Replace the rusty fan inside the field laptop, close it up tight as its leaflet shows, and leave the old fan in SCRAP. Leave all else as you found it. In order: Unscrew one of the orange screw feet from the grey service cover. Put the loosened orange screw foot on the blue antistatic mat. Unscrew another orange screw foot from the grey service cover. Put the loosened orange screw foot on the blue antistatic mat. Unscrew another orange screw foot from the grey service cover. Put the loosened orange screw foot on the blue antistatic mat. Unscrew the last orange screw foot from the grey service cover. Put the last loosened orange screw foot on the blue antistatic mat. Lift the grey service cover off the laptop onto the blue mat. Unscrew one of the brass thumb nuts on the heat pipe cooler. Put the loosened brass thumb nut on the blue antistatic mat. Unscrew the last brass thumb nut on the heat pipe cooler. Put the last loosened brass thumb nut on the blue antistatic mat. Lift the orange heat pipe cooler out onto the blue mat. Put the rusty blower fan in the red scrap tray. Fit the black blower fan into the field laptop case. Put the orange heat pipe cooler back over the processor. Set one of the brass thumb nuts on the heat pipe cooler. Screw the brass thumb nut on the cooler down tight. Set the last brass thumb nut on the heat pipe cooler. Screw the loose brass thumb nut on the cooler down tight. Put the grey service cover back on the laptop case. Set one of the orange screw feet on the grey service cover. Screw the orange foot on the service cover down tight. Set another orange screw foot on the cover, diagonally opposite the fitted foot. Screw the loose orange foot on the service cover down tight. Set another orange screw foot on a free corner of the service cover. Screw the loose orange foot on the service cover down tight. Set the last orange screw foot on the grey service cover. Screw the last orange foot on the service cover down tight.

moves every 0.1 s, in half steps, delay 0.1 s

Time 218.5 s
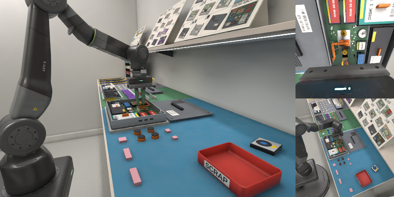C514 R489556438500600500417500445017e420454394

R501498498500378500500
R501498498501378498500
R501498498501378498500
R501498498500378500500
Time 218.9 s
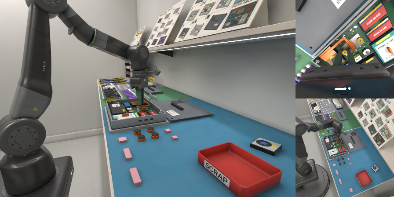C514 R489556438500600500491500400017e420454394

R501498498500386500500
R499498497500428500500
R499498497501472498500
hold
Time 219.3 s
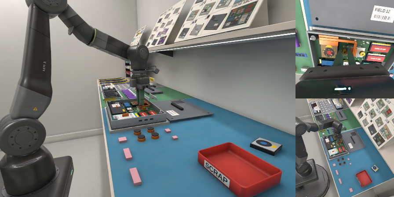C514 R489556438500600500553500415017e420454394

hold
R499498497500508500510
R499498497499520502506
R499498497499558502500
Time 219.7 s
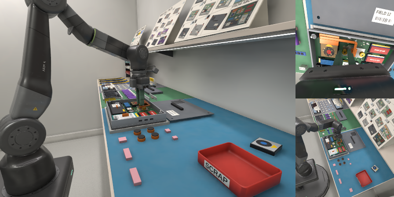C514 R489556438500600500551500414017e420454394

R501498498500598500500
R498498499500618500500
R498500499500622500500
R498500499500622500500
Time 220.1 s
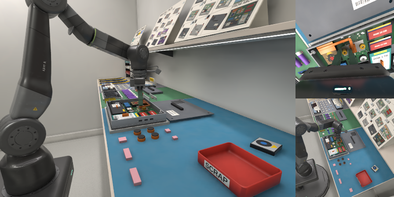C514 R489555438500600500483500401023e420454394

R499500497500622500500
R499498497500622500500
R500498500500622500500
R500500500500622500500
